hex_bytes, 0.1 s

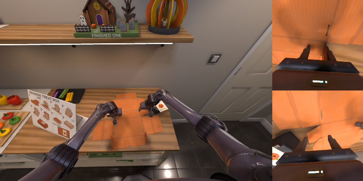R 67 725 475, -22 95 23, -97 -20 -13, 72. L -166 769 446, -1 96 26, -99 3 -14, 50. Base. Head -7 46. Camera 785, 0 72 69, 100 0 0

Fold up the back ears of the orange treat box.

7F888C7E87A07F480381B8008008008008008008C1800800800800800
